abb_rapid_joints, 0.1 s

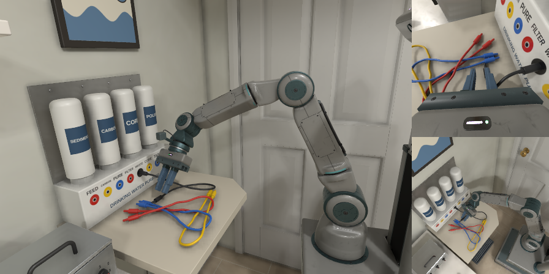R joints 4 19 8 96 42 56 -89, 598 155 46, 22 60 -77, 94 -33 1, 21. Torso joints 251. Base. Camera 215 768 424, 33 -90 -29, -94 -33 -6
MoveAbsJ [3.6,18.6,7.6,96.3,42.0,55.7,-88.9], vmax, fine, tool0;
g_MoveTo 20.5;
Set_torso [250.9];
Set_base [0.0,0.0,0.0];

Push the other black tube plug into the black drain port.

MoveAbsJ [3.9,20.6,7.6,95.2,42.2,55.0,-89.9], vmax, fine, tool0;
g_MoveTo 27.7;
Set_base [-0.1,0.0,0.0];
